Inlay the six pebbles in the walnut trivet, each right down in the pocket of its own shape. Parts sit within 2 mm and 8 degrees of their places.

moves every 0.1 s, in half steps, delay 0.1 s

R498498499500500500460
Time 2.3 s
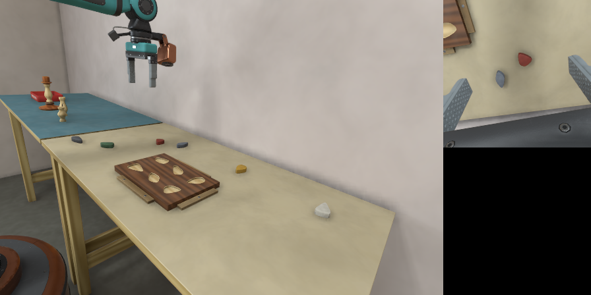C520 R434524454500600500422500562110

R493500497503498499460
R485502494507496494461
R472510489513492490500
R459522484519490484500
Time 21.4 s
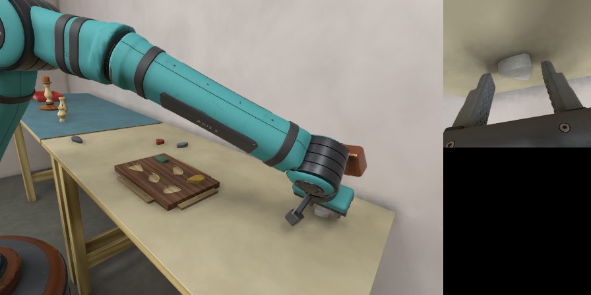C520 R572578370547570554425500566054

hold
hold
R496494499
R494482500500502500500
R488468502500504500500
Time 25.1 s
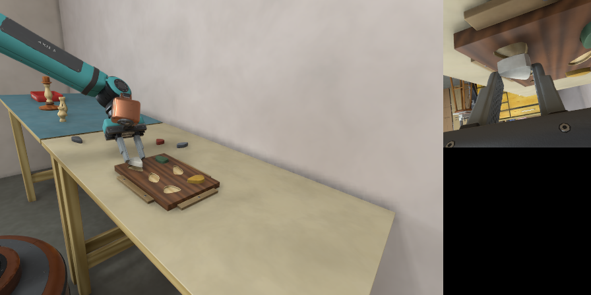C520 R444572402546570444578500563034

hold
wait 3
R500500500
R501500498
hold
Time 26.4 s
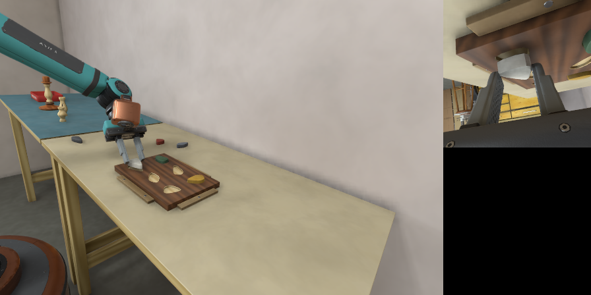C520 R444573402545570444578500563034

R499508497
R498508499
R498508499
hold
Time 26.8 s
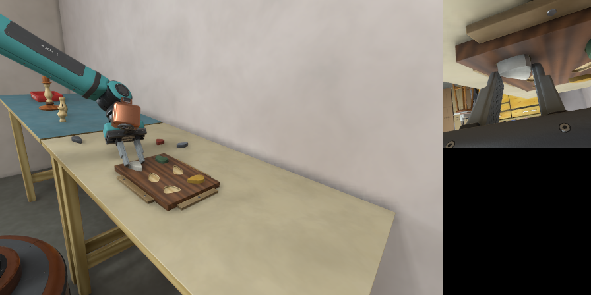C520 R444575402545570444578500563034

R498502499
hold
hold
R498498499
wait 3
R498498499500500500511
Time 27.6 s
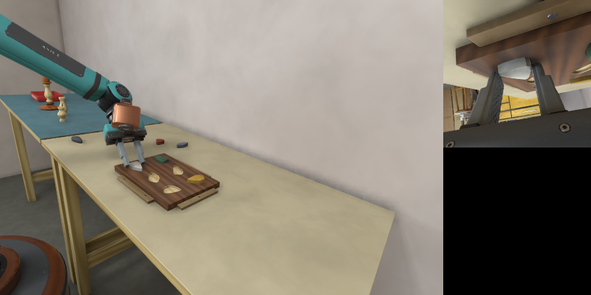C520 R444575402545569444578500563034

hold
hold
hold
R498492499
R500480500
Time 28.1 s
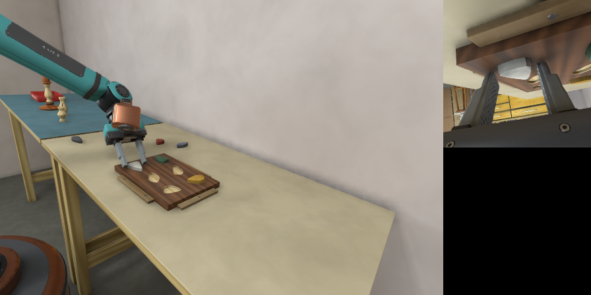C520 R444575402545569444578500563045

R498466510500498500515
R498458532502496501500
R497456557502492501500
R496462585502486501500
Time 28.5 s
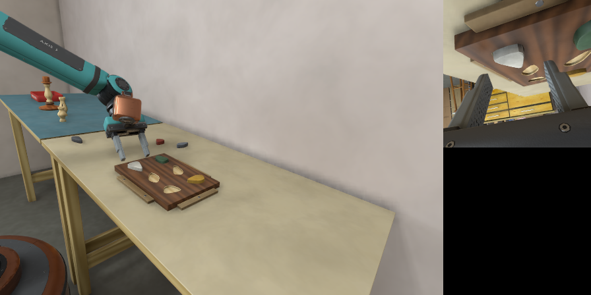C520 R444569406546570445577500564060

R495472604502482501500
R495484614502482501500
R494492616503482503500
R496496619503482503500
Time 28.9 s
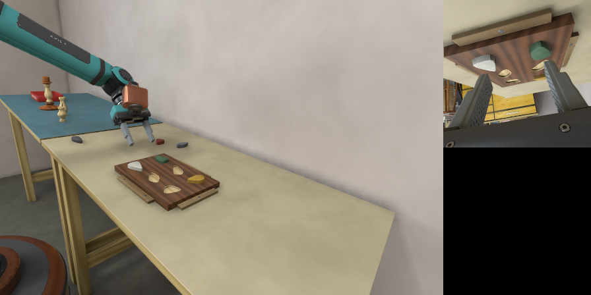C520 R444565425551570450570500572060

R494500618503480503500
R496502619504480501500
R494504618504480501500
R494510616504482501500
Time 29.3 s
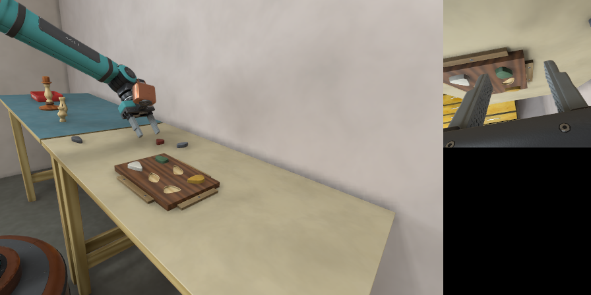C520 R443565447555572458560500580060

R495514610504482501500
R496520595501484503500
R496518574501488503500
R497514546502492501500
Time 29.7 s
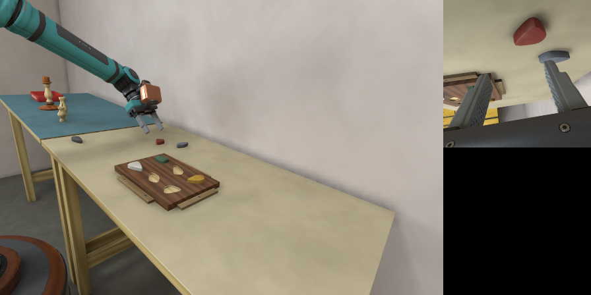C520 R442568466558573464552501586060

R499508525
hold
hold
hold
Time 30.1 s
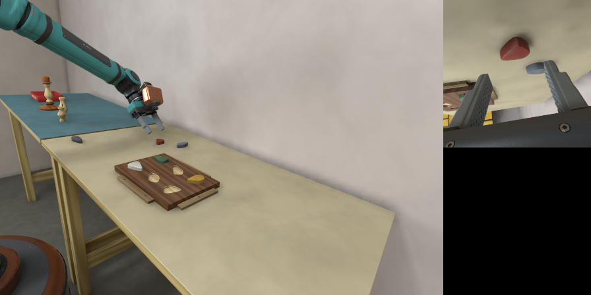C520 R442570471559573466549500587060

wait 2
R505510493
R513522490
R519532486
R520532487
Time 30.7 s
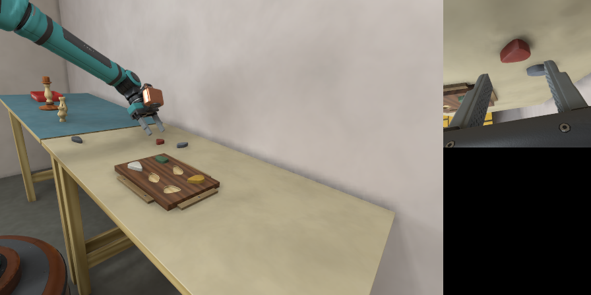C520 R443572471559573467549500587060

R520526487
R515518489
R509510493
R504504495
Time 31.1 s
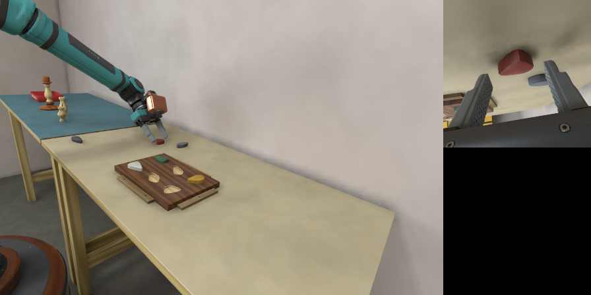C520 R447577468559574466549500587060

hold
hold
R498498499500500500477
hold
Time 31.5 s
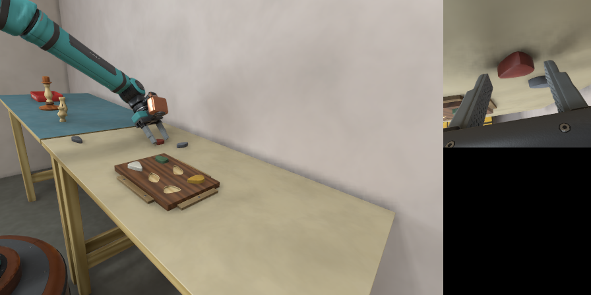C520 R447578468559573467549500587060

hold
hold
R499496497
R499484497500498500497
R503470493500496500500
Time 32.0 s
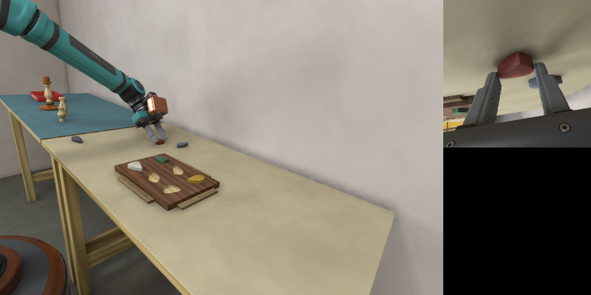C520 R447578468559574467549500587039

R508458480500488500500
R513454462500480500500
R520458444500470500500
R525464432500462500500
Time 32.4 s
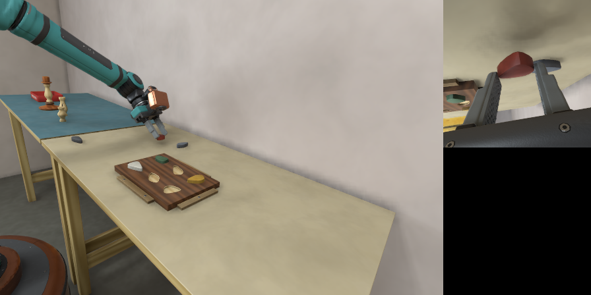C520 R449571464561574472541500591039

R527476427501458498500
R527486427501456498500
R528494425501456498500
R528498425500456500500
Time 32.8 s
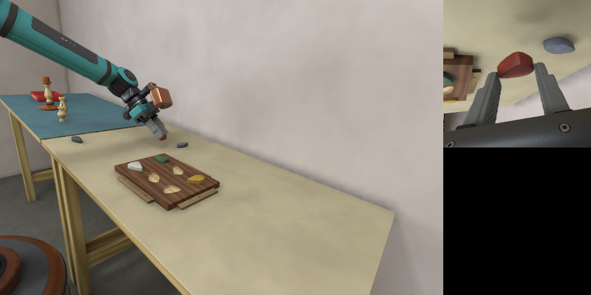C520 R454568451567574489516500599039

R526498424500456500500
R525498428500456500500
R521496431501460498500
R519496436501464498500
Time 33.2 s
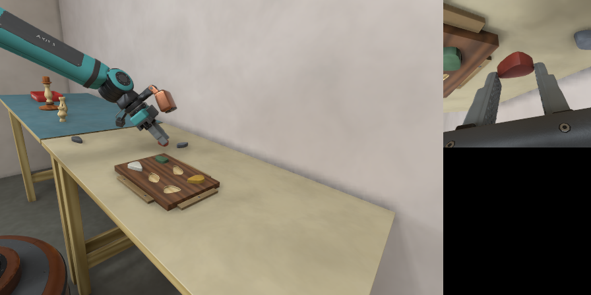C520 R459568437567574508488500599039

R519496443500466500500
R516496448500470500500
R515498452500472500500
R512498453501474498500
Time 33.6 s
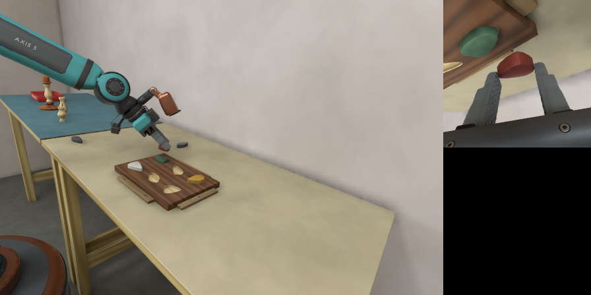C520 R463568427564574522467500595039

R513498451501474498500
R515496452498472499500
R515496452498472499500
R515498446500468500500
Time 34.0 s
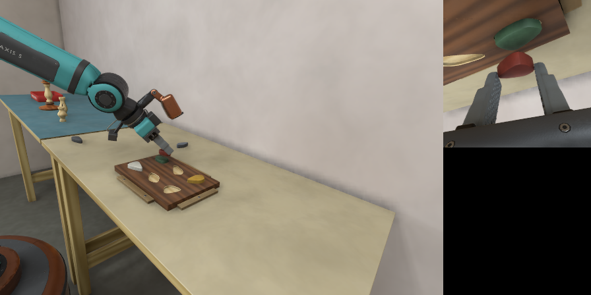C520 R466568418559574533452500588039

R516498439500464500500
R519496432500460500500
R520496428501456498500
R522496425501456498500
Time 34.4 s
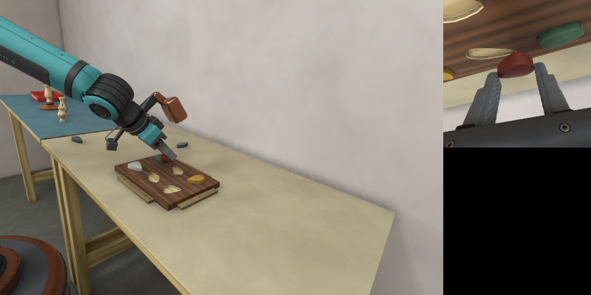C520 R469568407550574545433500574039

R522498423501456498500
R520500422500456500500
R520502422500456500500
R517506425500458500500
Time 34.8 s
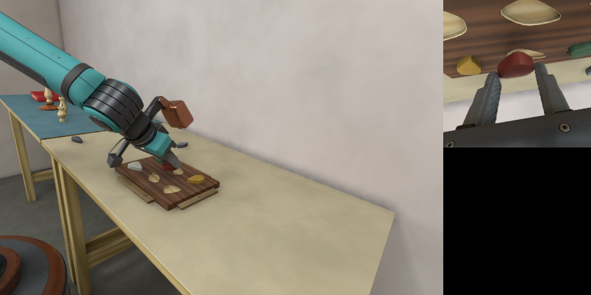C520 R473568393536573558415500553039

R515512431498460499500
R512516442497468501500
R508518458497476501500
R503516475499486502500
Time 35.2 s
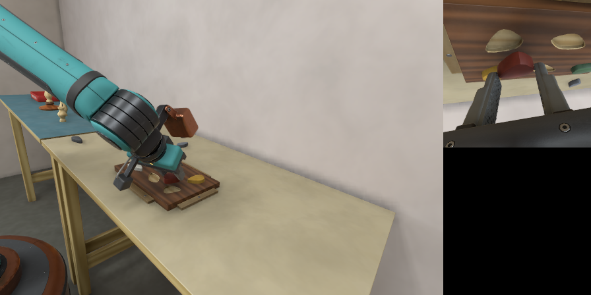C520 R476570380521573564405500531039

R501510487500492500500
R500506496
hold
hold
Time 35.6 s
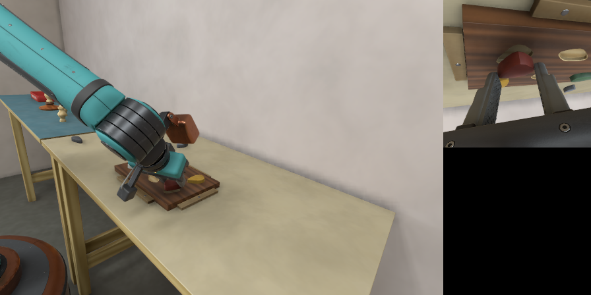C520 R477573378518573565404500526039

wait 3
R497500501
R496504500
R496506500501502498500
R497506501
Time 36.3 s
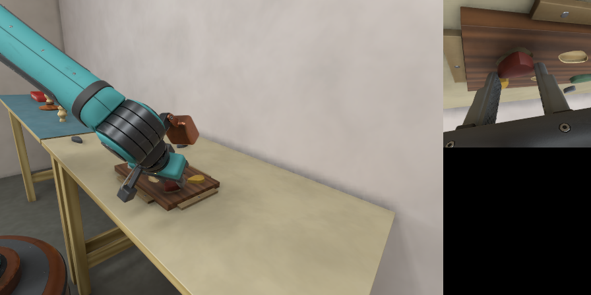C520 R477574378518574565404500527039

R497506501
R497508501
R498506499
hold
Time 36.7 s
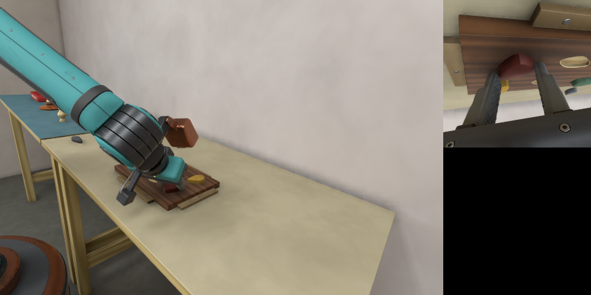C520 R477575379519573565404500527039

hold
R498500499500500500511
hold
hold
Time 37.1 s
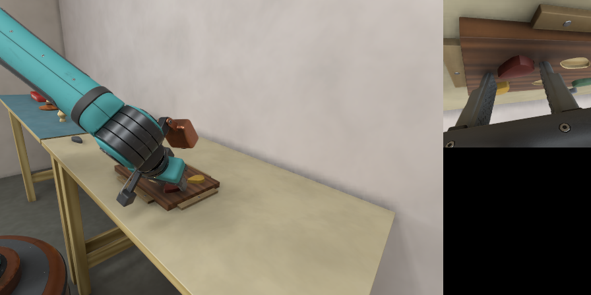C520 R477576378519573566404500527050

hold
R497492501
R496480500
R490466504500498500496
R474456517500492500500
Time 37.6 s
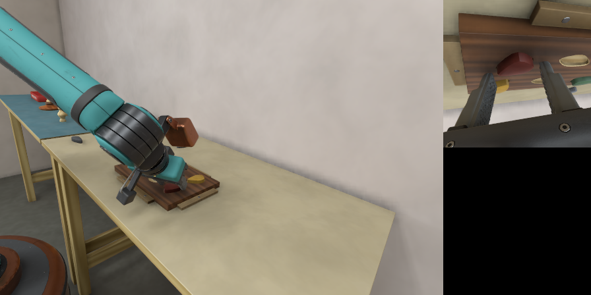C520 R477574379519573566404500527050

R452452535500484500500
R427458553498476499500
R411468566498470499500
R402480573500466500500
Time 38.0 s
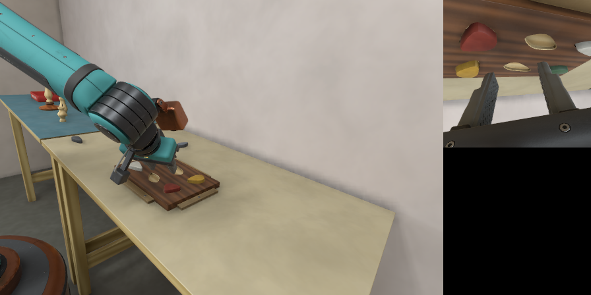C520 R467566386512574567401501517046

R397490573499464502500
R397496575499464502500
R395498574500464500500
R395498574500466500500
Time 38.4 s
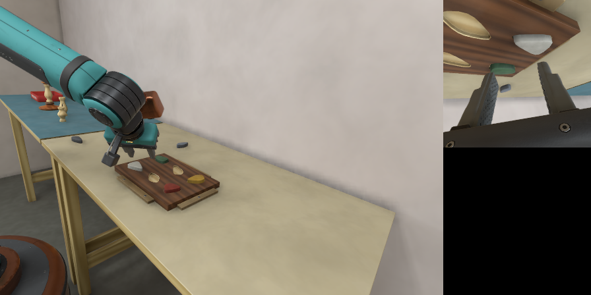C520 R449565399497574567400500495046

R395498574500466500500
R397498575499464502500
R397498573499464502500
R397498573500464500500
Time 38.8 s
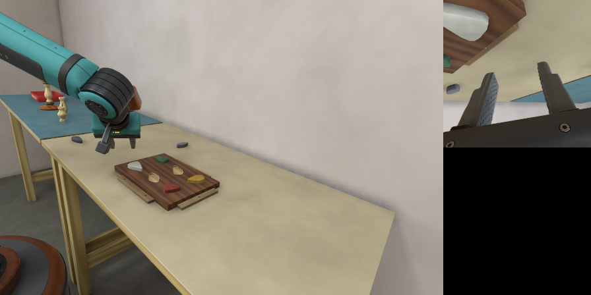C520 R430565413482575564404500473046

R396498572500466500500
R396498572500464500500
R398498571500464500500
R398498571500464500500
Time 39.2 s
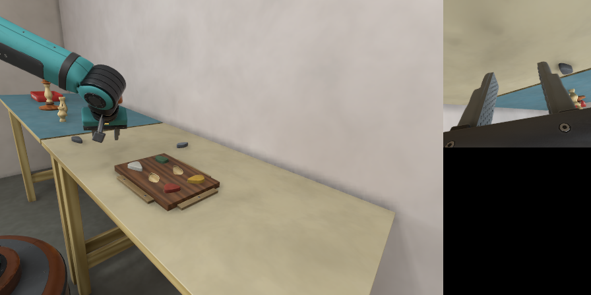C520 R412565427469576558412500452046

R398498571500466500500
R398498571502466501500
R401502570501466503500
R401510570501466503500
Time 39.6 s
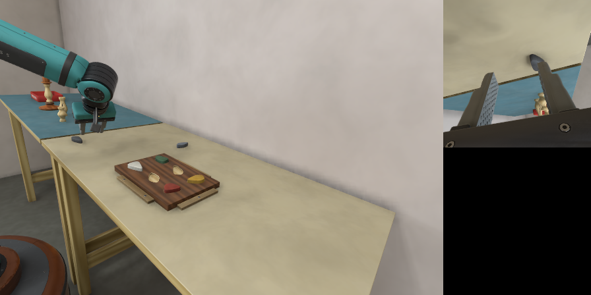C520 R393565440458576549425500434046

R407514566500466500500
R417518557500470500500
R435518545500476500500
R458514530502486501500
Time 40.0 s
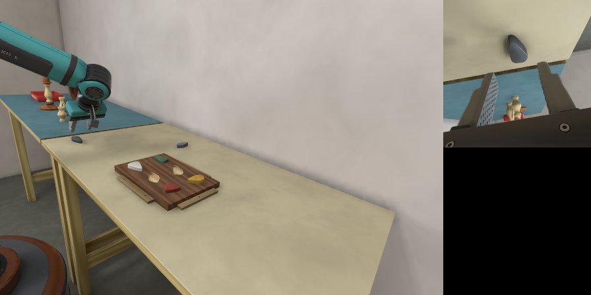C520 R377568452449577539440500420046

R476508516502492501500
R491504507
hold
hold
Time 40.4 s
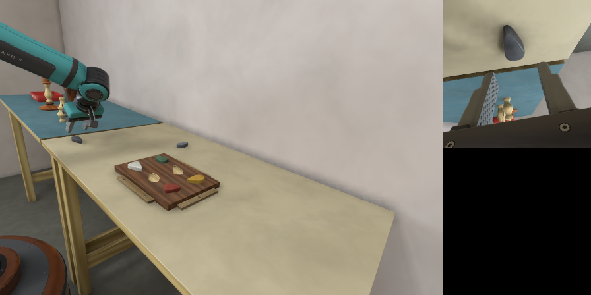C520 R373570455447576536444500417046

hold
R493508501
R487522506
R481532510
R478534511
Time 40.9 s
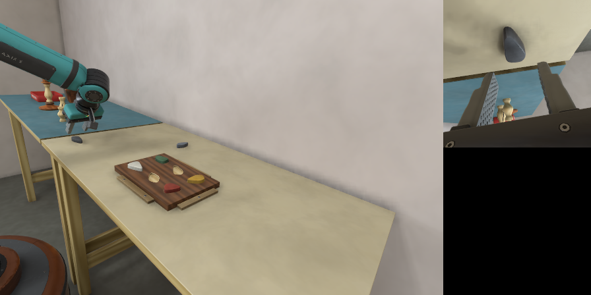C520 R372572455447576536444500417046

R480528512
R484520509
R490512504
R493506501
